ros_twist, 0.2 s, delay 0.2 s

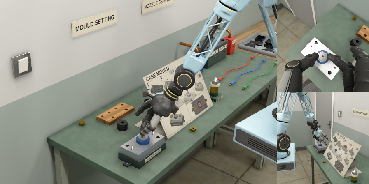R 464 438 132, 37 38 -85, 73 -68 1, 24, tips 0 -25 176, 30 95 176, 0 22 178, -30 94 176. Base. Camera -574 1440 1023, 66 -61 -45, -67 -74 2

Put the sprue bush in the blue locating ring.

twist: {linear: {x: 0.000, y: 0.000, z: 0.016}, angular: {x: 0.00, y: 0.00, z: 0.00}}
gripper: {position: 0.010}
thumb: {thumb_x: 0.000, thumb_y: 0.000, thumb_z: 0.000}
index: {index_x: 0.000, index_y: 0.000, index_z: 0.000}
middle: {middle_x: 0.000, middle_y: 0.000, middle_z: 0.000}
ring: {ring_x: 0.000, ring_y: 0.000, ring_z: 0.000}
cmd_vel: {linear: {x: 0.000, y: 0.000}, angular: {z: 0.00}}
